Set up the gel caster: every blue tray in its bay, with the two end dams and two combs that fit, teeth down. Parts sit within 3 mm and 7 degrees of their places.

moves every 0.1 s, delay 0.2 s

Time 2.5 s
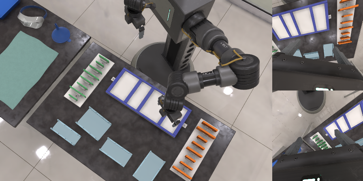C571 R503784431500600500551500414110e465706481 L541797325500600500552500414110e600713343

hold
B500500503
B500500510
B500500520
L502500500 B500500530
B500500540
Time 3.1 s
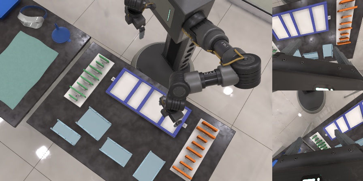C571 R505784430500600500554500416110e465706478 L545797325500600500554500416110e604713344

B500500548
L501500500 B500500556
R501500500 L501500500 B500500564
B500500570
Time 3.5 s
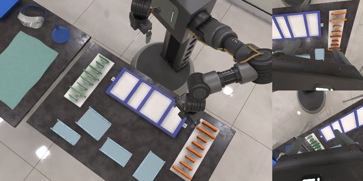C571 R513784422500600500565500424110e467706465 L568797323500600500565500424110e622713351

B500500573
B500500578
L501499501 B500500580
B500500581
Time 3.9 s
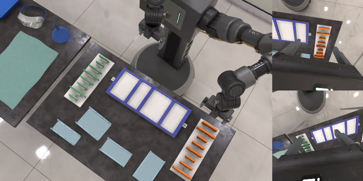C571 R527784412500600500580500440110e473706443 L603797328500600500580500440110e650713367

B500500580
B500500580
B500500577
B500500573
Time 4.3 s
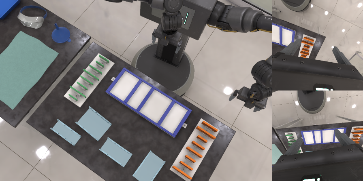C571 R545784405500600500592500461110e485706422 L639797342500600500592500461110e675713391

B500500568
B500500561
L498500500 B500500554
B500500546
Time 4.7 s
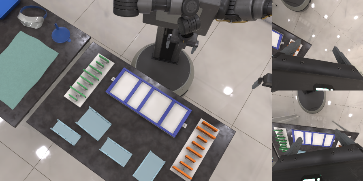C571 R562784403500600500598500480110e499706408 L666797360500600500598500481110e691713416

B500500536
L499499499 B500500527
R498500500 B500500518
L498499499 B500500508
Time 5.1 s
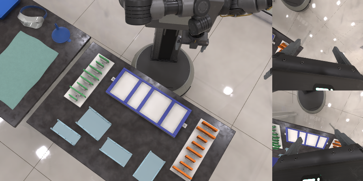C571 R571784403500600500600500492110e508706400 L679797372500600500600500492110e698713431

L498500499 B506500502
B518500499
R499500497 B533500499
B545500500
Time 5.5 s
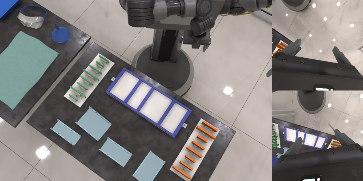C571 R571784401500600499600500494110e509706396 L680796372500600499600500494110e698713429

B553500501
B558500501
B561500501
B560500501
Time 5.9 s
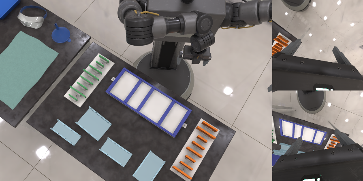C571 R570784377500600500600500494110e507706375 L679797348500600500600500494110e697713407

B555500500
B545500500
B535500500
B522500500
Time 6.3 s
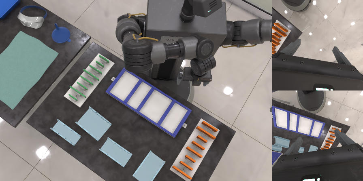C571 R569784353500600500600500494110e506706351 L678797325500600500600500494110e696713384

B508500499
B501500491
B499500477
L498499500 B500500461
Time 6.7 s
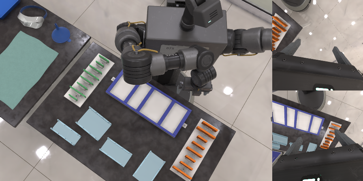C571 R568784349500600500600500493110e505706346 L677797319500600500600500493110e695713378

R497501497 B500500449
L497500496 B500500439
L498500499 B500500431
B500500426
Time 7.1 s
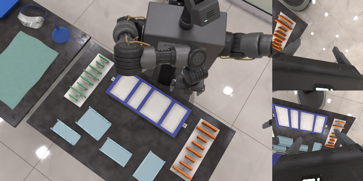C571 R557784348500600500598500479110e494706355 L660797303500600500598500479110e686712359

B499500426
R499500500 B499500428
B500500433
B501500440
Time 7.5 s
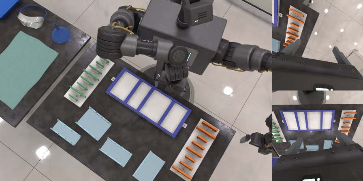C571 R539784352500600500591500458110e479706372 L630797285500600500591500458110e668712333

B500500450
B500500462
R502500501 L502499501 B500500478
B500500492
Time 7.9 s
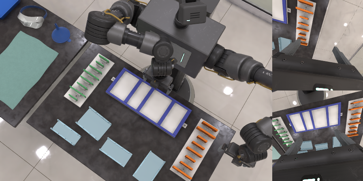C571 R527784356500600500583500445110e472706385 L607797276500600500583500445110e652712318

L503500500
hold
hold
hold
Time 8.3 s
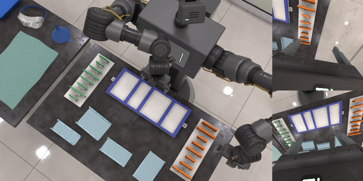C571 R527784357500600500582500443110e471706386 L606797276500600500583500444110e651712317

hold
hold
L501500500500500501500
L501501499500500502500
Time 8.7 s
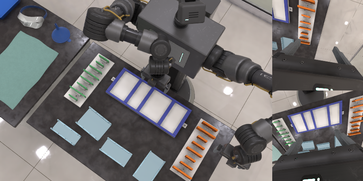C571 R527784357500600500582500443110e471706386 L605797276500600500583500444110e651713317

L501502498500500504500
L501502497501501505500
L502503497501501507500
L502504496501501509500
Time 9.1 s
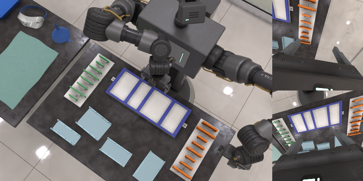C571 R527784357500600500582500443110e471706386 L606797275495600500582504443110e654715317

L502505495500501510500
L502506494500501512500
L501507494500502513500
L500509493501503515500
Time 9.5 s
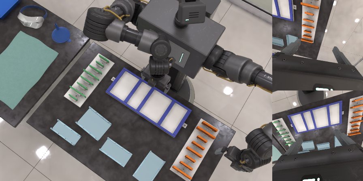C571 R527784357500600500582500443110e471706386 L607799273482598501580516442110e662722318

L498510493500503516500
L496512492500503518500
L493513491499504519500
L490514491498505520500
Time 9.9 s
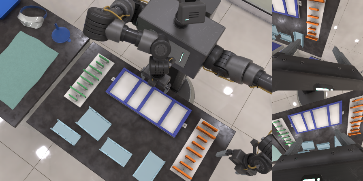C571 R527784357500600500582500443110e471706386 L606803270461592503572533439110e672736319

L487515491497505521500
L482516491497505522500
L477517490497506523500
L471517490496507523500e499557494
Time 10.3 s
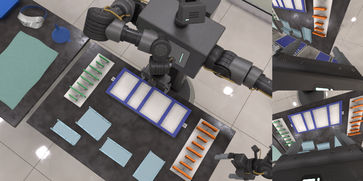C571 R527784357500600500582500443110e471706386 L601809267436577504555550433110e679758318

Re500500500 L465516491495507524500e494561493
L457514491493507525500e486566490
L451514493493507525500e478568488
L445509494492507525500e470563487
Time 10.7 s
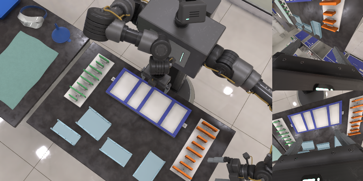C571 R527784357500600500582500443110e471706386 L588816263415552507530559425110e677782315

L438508497493508524500e461558485
L430506499493508524500e451556483
L423505503493509521500
L414506508494509519500
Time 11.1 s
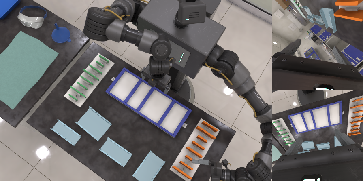C571 R527784357500600500582500443110e471706386 L564819261403522514501557418110e661806309

L406504516494511515500
L398503525494513511500
L393499535492515507500
L393497544490517503500
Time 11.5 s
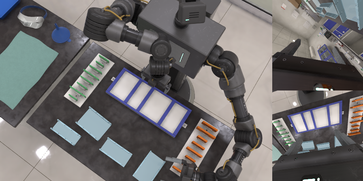C571 R527784357500600500582500443110e471705386 L527821267404502529475547415110e632819300

L397494552487518500500
L404492559484519498500
L415495563482519495500
L429501563480519492500
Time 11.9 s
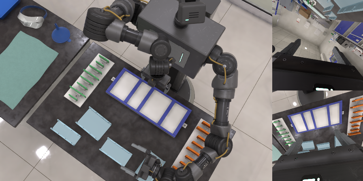C571 R527784357500600500582500443110e471705386 L485819287414506551453532418110e595812293

L448510555480517488500
L466518543480515485500e443452506
L483524527482512483500e456455509
L495527513483509482500e463459510
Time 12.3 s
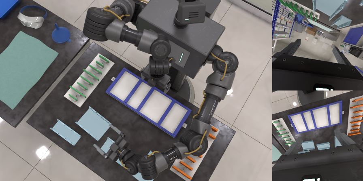C571 R526784357500600500582500443110e471706386 L462822309432532566436518425110e566795294

L503526501484507482500e468462513
L508523492484504482500e474466512
L510517485484502483500e477468512
L512511480484501484500
